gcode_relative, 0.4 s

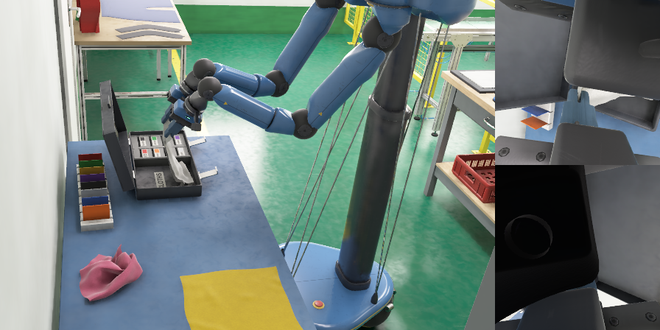R 678 -56 214, 55 -5 -84, 84 -1 55, 4. L 679 41 213, 52 -26 -81, -84 1 -54, 2. Base. Camera 887 1754 1102, -24 -83 -50, -97 23 8

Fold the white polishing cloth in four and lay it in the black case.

T1 G91 G1 X24.0 Y0.1 Z-28.4 A-0.1 B2.4 C0.0 S2.3
T2 G91 G1 X24.3 Y0.5 Z-28.2 A0.0 B2.0 C-0.1 S1.0
